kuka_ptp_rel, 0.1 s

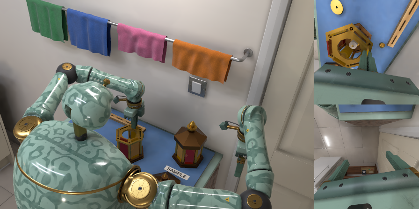R joints 129 76 -99 104 -132 140 -127, 410 -434 274, 0 -1 -100, 98 20 0, 110. L joints 114 23 -108 95 131 -93 12, 490 85 145, 0 0 -100, 100 9 0, 3. Torso joints 317. Base. Camera -446 -561 1119, 70 39 -60, 52 -86 4

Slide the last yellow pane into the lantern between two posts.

L: PTP_REL {A1 -0.07, A2 -0.06, A3 0.03, A4 -0.20, A5 0.03, A6 -0.03, A7 -0.12}
L: GRIP(15.8)
